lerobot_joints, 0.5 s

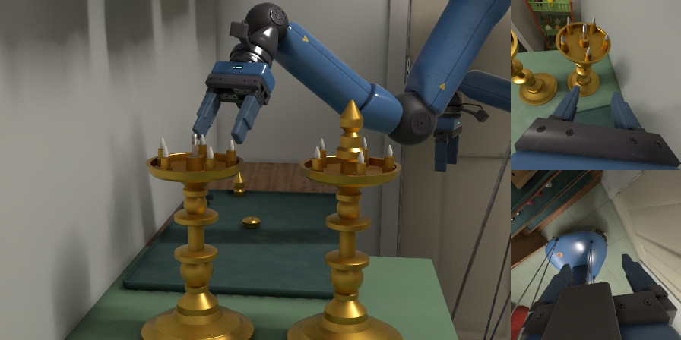R joints 0 -26 132 0 -106 0, 272 -215 843, 0 0 -100, 0 -100 0, 94. L joints 43 22 106 -32 -94 -144, 398 680 1048, -2 71 -70, 100 4 1, 58. Torso joints 693. Base. Camera -180 1589 1230, 48 -85 -22, -87 -49 0
{"right_j1.pos": -0.1, "right_j2.pos": -25.7, "right_j3.pos": 131.7, "right_j4.pos": 0.0, "right_j5.pos": -106.1, "right_j6.pos": 0.1, "right_grip.pos": 100, "left_j1.pos": 43.5, "left_j2.pos": 22.4, "left_j3.pos": 106.2, "left_j4.pos": -32.1, "left_j5.pos": -94.0, "left_j6.pos": -143.8, "left_grip.pos": 61, "t1.pos": 692.9, "forward.pos": 0.0, "left.pos": 0.0, "turn_left.pos": 0.0}

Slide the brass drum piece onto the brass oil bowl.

{"right_j1.pos": -0.1, "right_j2.pos": -25.7, "right_j3.pos": 131.7, "right_j4.pos": 0.0, "right_j5.pos": -106.1, "right_j6.pos": 0.1, "right_grip.pos": 100, "left_j1.pos": 31.5, "left_j2.pos": 7.4, "left_j3.pos": 113.1, "left_j4.pos": -28.6, "left_j5.pos": -84.8, "left_j6.pos": -144.0, "left_grip.pos": 61, "t1.pos": 692.9, "forward.pos": 0.0, "left.pos": 0.0, "turn_left.pos": 0.0}
